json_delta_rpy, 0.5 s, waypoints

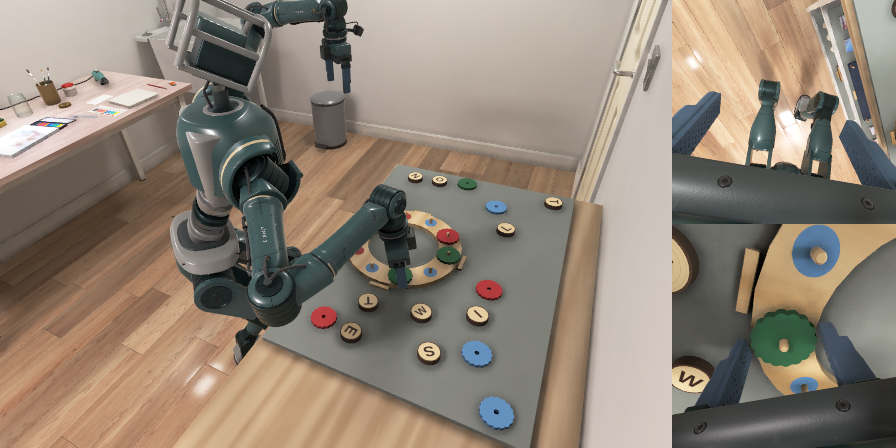R 285 -443 40, 13 -5 -99, 37 93 0, 64. L 397 127 294, 0 0 -100, 0 -100 0, 110. Base. Camera -98 -1064 760, 28 74 -62, 91 -40 -7

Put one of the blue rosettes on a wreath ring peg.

{"right": {"position": {"x": -0.4, "y": -31.2, "z": 39.3}, "rotation": {"roll": 0.1, "pitch": 0.4, "yaw": -0.8}, "grip": 0.61}, "base": {"forward": -0.1, "left": 0.2, "turn_left": 0.0}}
